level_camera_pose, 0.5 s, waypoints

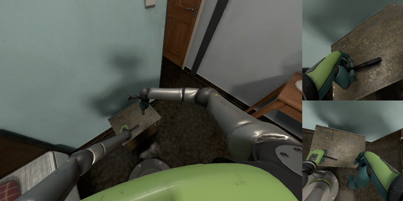R -66 690 385, 2 87 -50, -19 50 85, 21, tips 17 22 107, 17 72 108, 6 43 74, -9 40 66, -21 39 60. L -209 938 323, 11 99 3, 61 -4 -79, 0, tips 15 -36 106, 21 -54 108, 6 -45 63, -10 -43 56, -22 -41 51. Camera 949, 0 81 59, 100 0 0
R483672346502587450481550585021t500500500i500500500m500500500r500500500l500500500 L448735331511599503561496421000t500500500i500500500m500500500r500500500l500500500

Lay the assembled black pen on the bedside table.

Rl500500499 L448738331508600502562496422000t502491495i500510494
